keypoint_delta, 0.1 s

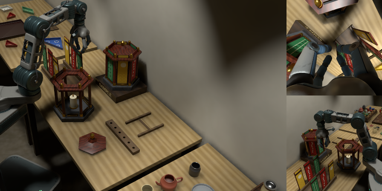R -299 973 1713, 0 100 0, -60 0 80, 27, tips 0 -23 157, 23 0 157, 0 23 157, -23 0 157. Base. Camera 1269, 5 60 80, 100 -8 0

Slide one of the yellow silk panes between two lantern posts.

R493500500502500494499500504t500498500i503500500m500502500r498500500 B500500500
